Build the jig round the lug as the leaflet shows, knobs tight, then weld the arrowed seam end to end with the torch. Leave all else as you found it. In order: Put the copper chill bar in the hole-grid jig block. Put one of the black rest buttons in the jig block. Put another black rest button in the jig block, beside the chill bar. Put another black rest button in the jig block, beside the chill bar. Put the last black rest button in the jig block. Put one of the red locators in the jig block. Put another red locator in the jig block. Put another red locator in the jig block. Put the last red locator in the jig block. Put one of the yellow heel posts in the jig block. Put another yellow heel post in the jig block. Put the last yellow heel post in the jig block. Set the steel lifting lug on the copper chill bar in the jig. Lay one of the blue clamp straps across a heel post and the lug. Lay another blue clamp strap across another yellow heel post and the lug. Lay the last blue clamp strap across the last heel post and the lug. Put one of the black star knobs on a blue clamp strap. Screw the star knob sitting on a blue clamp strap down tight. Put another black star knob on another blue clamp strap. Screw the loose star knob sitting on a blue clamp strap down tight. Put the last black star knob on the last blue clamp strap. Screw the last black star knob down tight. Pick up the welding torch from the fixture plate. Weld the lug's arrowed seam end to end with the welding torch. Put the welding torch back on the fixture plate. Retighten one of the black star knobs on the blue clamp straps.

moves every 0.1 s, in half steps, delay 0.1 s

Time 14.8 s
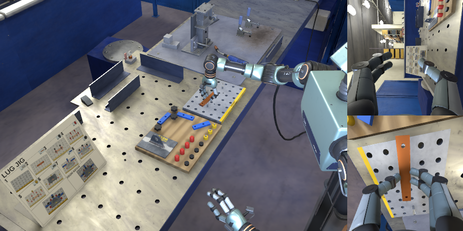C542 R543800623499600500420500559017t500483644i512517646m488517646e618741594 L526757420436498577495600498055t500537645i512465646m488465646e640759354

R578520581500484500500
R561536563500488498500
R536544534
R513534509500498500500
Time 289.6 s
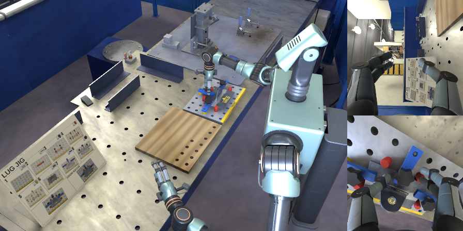C542 R540805644500600499500501600062t500460645i512539647m488539646e601746593 L475757454459498591495600500055t500537645i512465646m488465646e567759360

hold
hold
R502498498500458500500t500504500i500496500m500496501
R500498498500414500500t500505500i500495500m500495501
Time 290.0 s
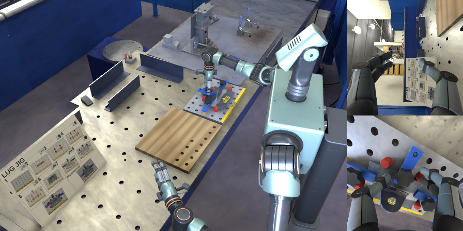C542 R540805644500600499490501599061t500460645i512539647m488538646e601746593 L475757454459498591495600499055t500537645i512465646m488465646e567759360

R500496498500394500500t500505500i500495500
R502496498500394500500m500498500
R502496498500396502500t500510498i500492498m500492498
R502498498500394502500t500504499i500497499m500496499
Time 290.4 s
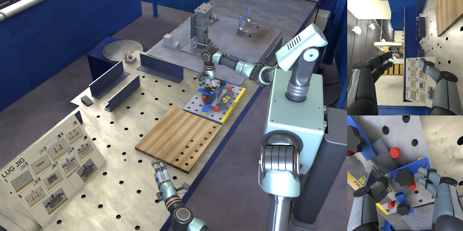C542 R540805644500600499424501565050t500466645i512533647m488533647e601746593 L475757454459498591495600499055t500537645i512465646m488465646e567759360

R502498498500396500500t500499500i500499500m500500501
R503498496502394500500t500496501i500502501m500503501
R503496496502396500500i500502501
R502496498500394500500
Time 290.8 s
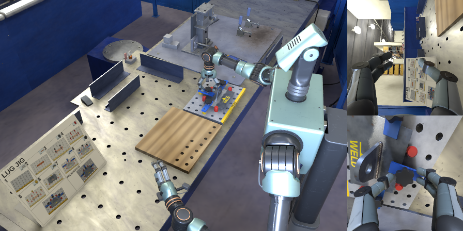C542 R540805644500600500400500495049t500466645i512532647m488533647e601746593 L475757454459498591495600499055t500537645i512465646m488465646e567759360

R502496498500394500500
R502498498500396500500
R502498498500396500500
R502498498500396500500
